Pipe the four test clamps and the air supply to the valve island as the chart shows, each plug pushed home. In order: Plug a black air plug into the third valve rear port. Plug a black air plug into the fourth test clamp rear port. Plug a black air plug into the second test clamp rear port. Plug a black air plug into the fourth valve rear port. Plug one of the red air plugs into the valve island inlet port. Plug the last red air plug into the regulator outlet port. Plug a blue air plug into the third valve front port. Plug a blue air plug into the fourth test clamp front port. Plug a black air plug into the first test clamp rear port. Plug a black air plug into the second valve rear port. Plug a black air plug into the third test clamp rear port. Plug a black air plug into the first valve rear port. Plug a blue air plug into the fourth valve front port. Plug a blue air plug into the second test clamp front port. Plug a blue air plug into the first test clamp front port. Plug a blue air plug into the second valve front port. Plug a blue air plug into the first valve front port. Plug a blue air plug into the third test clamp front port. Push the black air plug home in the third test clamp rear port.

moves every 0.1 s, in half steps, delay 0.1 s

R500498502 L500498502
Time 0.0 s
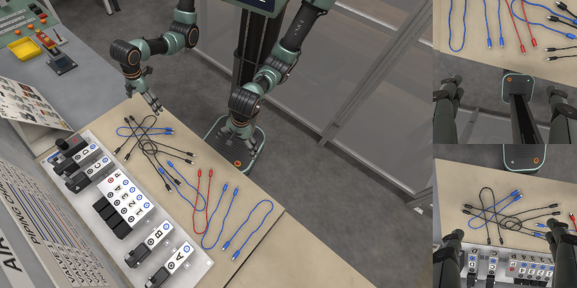C559 R432680402500600500586500449126t500425646i512574647m488574647e471648466 L522680355500600500414500551126t500575645i512426647m488426647e559649420

hold
hold
L502498502
R502498502
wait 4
Rt500501500i500499500m500499500 L504498497498500500500
R504498507498496500500t500509500i500491500m500491500 L512502469484502499500
R504500511498492500500t500512500i500488500m500488500 L525504438469504498500
R505500515498490500500t500511500i500489500m500489500 L533500418459508498500
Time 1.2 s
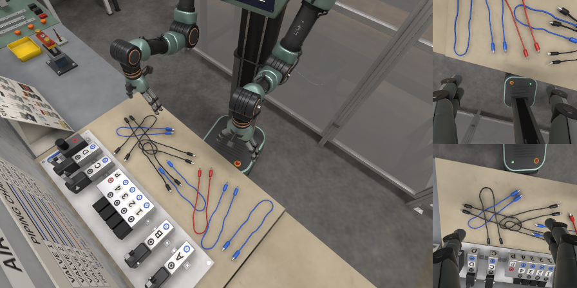C559 R432681403500600499587500450120t500431646i512568647m488568647e471648467 L524681350501600492415504552126t500575645i512426647m488426647e560649420

R505498515496490501500t500508499i500490499m500490499 L538494413455510497500
R505500515496490501500t500506500i500489500m500489500 L538486411452512495500
R505500515498490498500t500506500i500489500m500489500 L538478411452514493500
R505500517498488498500t500506500i500488500m500488500 L536468413451516491500
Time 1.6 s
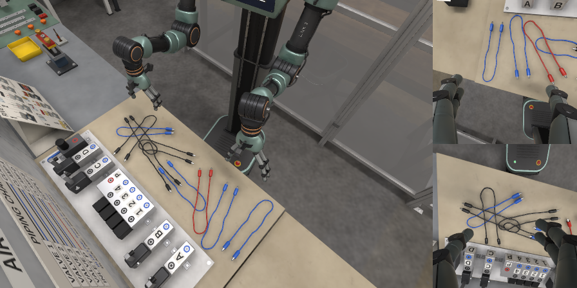C559 R433681405500600497590499457095t500441646i512554647m488554647e472649471 L531679330502592461419524554126t500575645i512426647m488426647e567651418

R503500518498488500500t500507500i500489496m500489496 L536460415449516490500
R505500517496488501500t500508499i500489491m500489491 L533452420449518488500
R506500519496488501500t500508500i500487485m500487485 L530444427448520486500
R506500519498486500500t500509497i500489488m500489488 L526438434448522484500
